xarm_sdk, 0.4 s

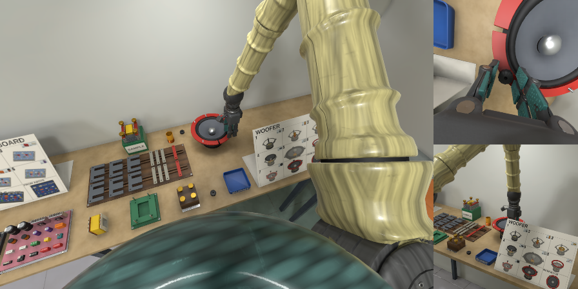R 708 -304 131, 0 0 -100, 100 -2 0, 37. Base. Head -19 52. Camera 121 -26 844, 58 -20 -79, -33 -94 0
arm.set_servo_cartesian([708.1, -303.6, 130.8, 179.7, 0.1, 89.1])
arm.set_gripper_position(283)
base.move(0.0, 0.0, 0.0)
head.move(-19.2, 52.0)

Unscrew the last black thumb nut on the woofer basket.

arm.set_servo_cartesian([708.0, -303.3, 131.3, 179.8, 0.1, 95.8])
arm.set_gripper_position(147)
